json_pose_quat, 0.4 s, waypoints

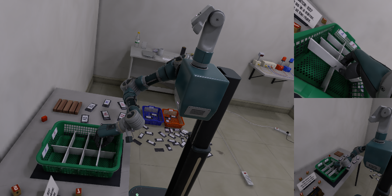R 422 88 64, 18 -7 -98, 98 6 18, 0, tips 15 38 124, 24 53 125, 6 52 126, -10 43 56, -22 42 51. Base. Camera 371 823 784, -13 -86 -49, -98 4 21
{"arm": {"position": [0.422, 0.088, 0.064], "rotation": [0.092, 0.683, 0.724, 0.035], "gripper": 0.000, "thumb": [0.015, 0.038, 0.124], "index": [0.024, 0.053, 0.125], "middle": [0.006, 0.052, 0.126], "ring": [-0.010, 0.043, 0.056], "little": [-0.022, 0.042, 0.051]}, "base": [0.000, 0.000, 0.000]}

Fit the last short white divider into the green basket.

{"arm": {"position": [0.422, 0.088, 0.061], "rotation": [0.100, 0.681, 0.725, 0.025], "thumb": [0.015, 0.049, 0.121], "index": [0.023, 0.050, 0.123], "middle": [0.006, 0.046, 0.122]}}
